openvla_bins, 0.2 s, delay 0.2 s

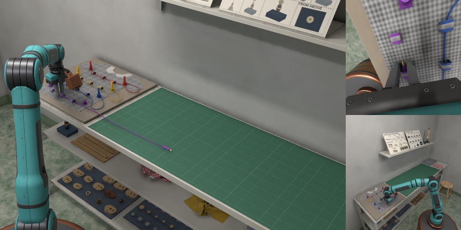R -580 -112 2066, -3 85 53, 64 -39 67, 17. Base. Camera 1054, 4 -85 -53

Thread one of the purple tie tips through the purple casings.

120 124 133 128 128 128 0 128 128 128
